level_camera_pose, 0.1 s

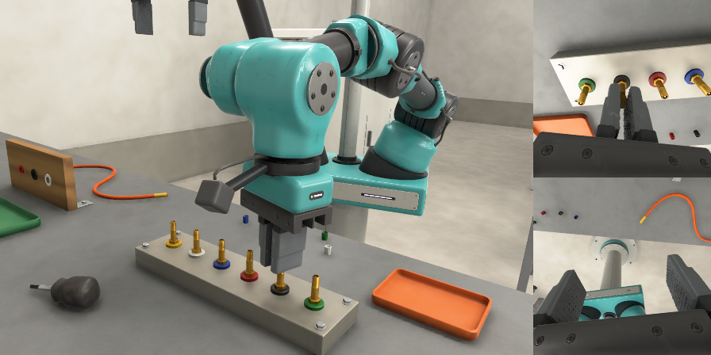R -165 -37 760, 0 100 0, -93 0 36, 94. L 24 218 435, -1 100 1, -60 -1 80, 9. Camera 288, 1 28 96, 100 -3 0
R459491440500600500407500536094 L506554359499600501440499580009

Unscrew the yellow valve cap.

L506555358499600501441499580006
